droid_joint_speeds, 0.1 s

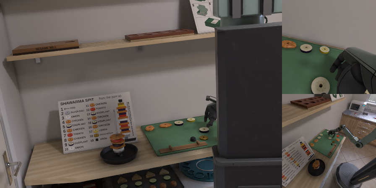R joints 3 10 99 23 -73 -1, 634 86 934, -3 36 -93, 100 9 0, 39, tips 20 16 140, 20 96 141, 8 52 90, -13 49 80. Torso joints 748. Base. Camera -1034 226 1617, 95 13 -28, 11 -99 -9

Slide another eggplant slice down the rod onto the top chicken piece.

[-0.10, -0.06, -0.25, -0.01, 0.31, -0.03, 0.67, 0.000, 0.000, 0.000, 0.000, 0.000, 0.000, 0.000, 0.000, 0.000, 0.000, 0.000, 0.000, 0.000, 0.000, 0.000, 0.00]
